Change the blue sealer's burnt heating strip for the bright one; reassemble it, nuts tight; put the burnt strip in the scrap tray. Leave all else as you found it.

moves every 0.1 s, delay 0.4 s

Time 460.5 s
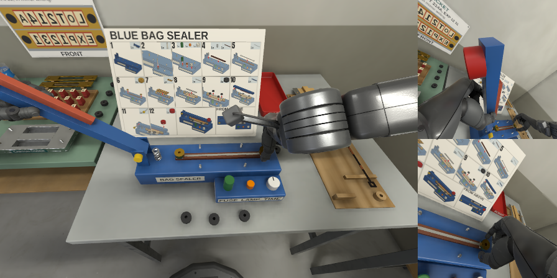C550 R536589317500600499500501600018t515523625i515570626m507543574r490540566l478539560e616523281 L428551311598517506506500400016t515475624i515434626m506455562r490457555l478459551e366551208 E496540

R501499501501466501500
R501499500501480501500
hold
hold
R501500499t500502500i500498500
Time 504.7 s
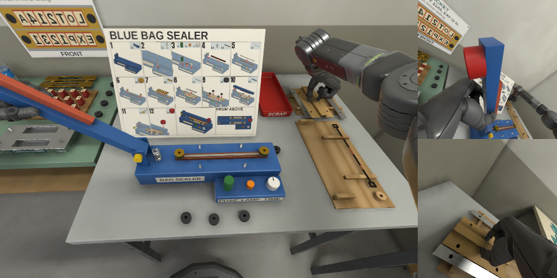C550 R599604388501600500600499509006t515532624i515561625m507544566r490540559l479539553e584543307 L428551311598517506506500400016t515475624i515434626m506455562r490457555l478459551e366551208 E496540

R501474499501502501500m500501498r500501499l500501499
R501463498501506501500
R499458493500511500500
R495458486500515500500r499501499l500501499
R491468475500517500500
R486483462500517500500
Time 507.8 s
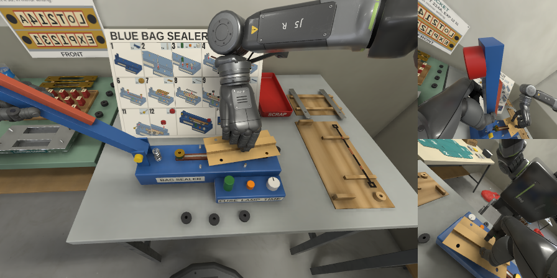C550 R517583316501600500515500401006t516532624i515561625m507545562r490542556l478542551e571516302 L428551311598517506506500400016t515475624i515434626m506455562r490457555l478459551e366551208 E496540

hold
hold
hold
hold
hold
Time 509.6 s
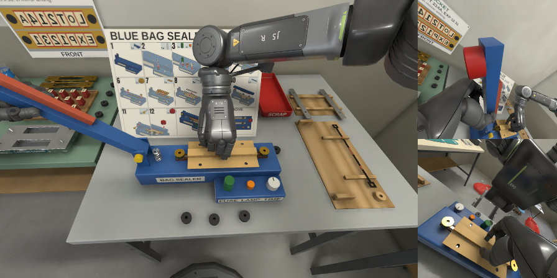C550 R510589315501600501507501400006t516532624i515561625m507545562r490542556l478542551e568518304 L428551311598517506506500400016t515475624i515434626m506455562r490457555l478459551e366551208 E496540

R501501499
R501502500
R501503499
R501503499
hold
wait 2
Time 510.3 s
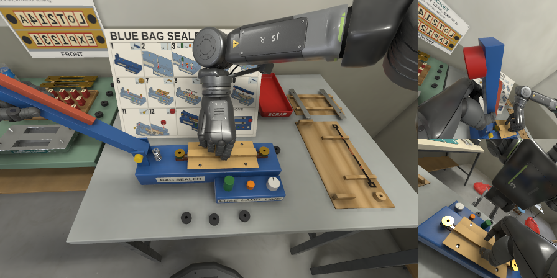C550 R510590315501600501507501400006t516532624i515561625m507545562r490542556l478542551e568519304 L428551311598517506506500400016t515475624i515434626m506455562r490457555l478459551e366551208 E496540

hold
hold
R502498499
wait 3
R501500500500499500500
R501500500500498500500
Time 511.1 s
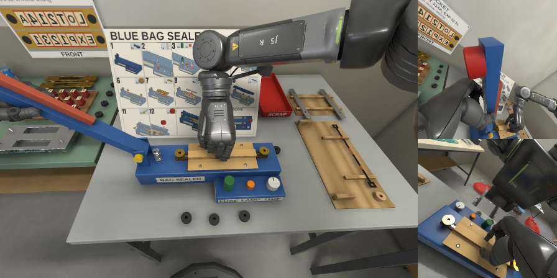C550 R511591315501600501507501400006t516532624i515561625m507545562r490542556l478542551e568519304 L428551311598517506506500400016t515475624i515434626m506455562r490457555l478459551e366551208 E496540

R501500499500501500500
R501500499500504500500
R501500499500502500500
R501500499500498500500
R501501499
R501502499500500500500
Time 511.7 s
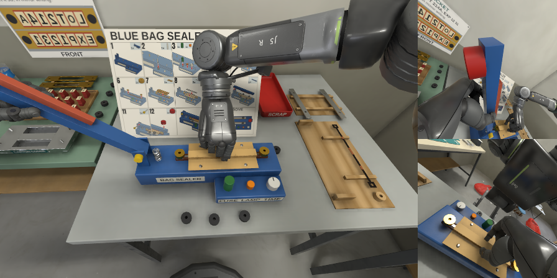C550 R511591315501600500506500400006t516532624i515561625m507545562r490542556l478542551e568519304 L428551311598517506506500400016t515475624i515434626m506455562r490457555l478459551e367551208 E496540

R501503499
R501503499
hold
hold
hold
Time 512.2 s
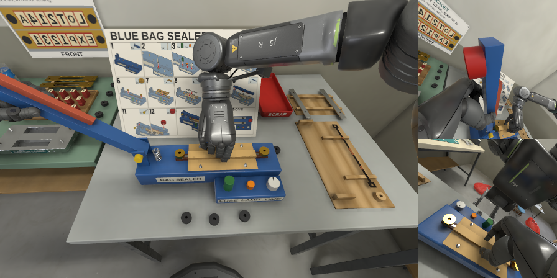C550 R511592315502600500507500400006t516532624i515561625m507545562r490542556l478542551e568520304 L428551311598517506506500400016t515475624i515434626m506455562r490457555l478459551e366551208 E496540

hold
Rt502512496i502489496r500501500
Rt501504499i501496499
Rt500499500i500501500r500499500
Rt500499500r500499500
Rt500499500i500502500
Rt500498500i500503500
Rt500496500i500504500
Ri500504500
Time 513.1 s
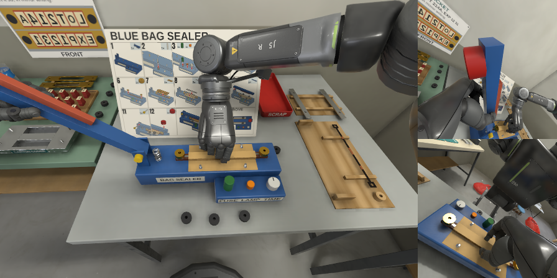C550 R511593315502600500506500400009t516530624i516562625m507545562r490542556l478542551e568521305 L428551311598517506506500400016t515475624i515434626m506455562r490457555l478459551e366551208 E496540

Rt499496500i499504500
Rt500497500
Ri499503501
Rt500499500
Rt500501500m499498511r500498510l501497509
hold
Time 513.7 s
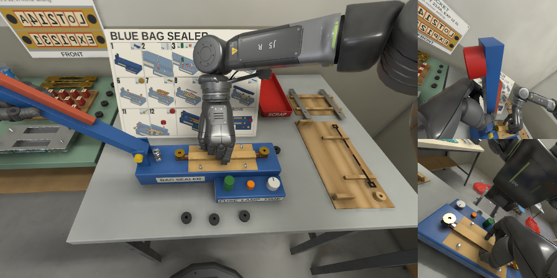C550 R511593315502600500506500400016t515525624i515567625m507545562r490542556l478542551e568521305 L428551311598517506506500400016t515475624i515434626m506455562r490457555l478459551e366551208 E496540

R501498499
R501490499m500501503r500500502l500500502
R501479499i500501500m500501502r500501501
R501470499500500501500i500499500
R501469498
R501480499500500501500t499500500
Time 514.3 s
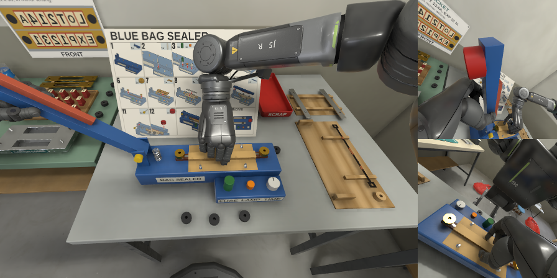C550 R511592315502600500506500400016t516525624i515569626m506543573r490540566l479539559e568520304 L428551311598517506506500400016t515475624i515434626m506455562r490457555l478459551e366551208 E496540

R501492499
hold
hold
hold
hold
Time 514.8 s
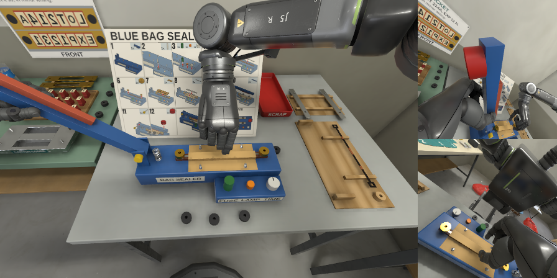C550 R511581315500600500506500400016t515525624i515569626m506543574r490541566l478539559e569516302 L428551311598517506506500400016t515475624i515434626m506455562r490457555l478459551e366551208 E496540

Rt500499500i500501500
Rt500491502i499510502
Rt500479502i499522501
Rt500469500i500531498
Rt501474498
Rt500482497i501515497
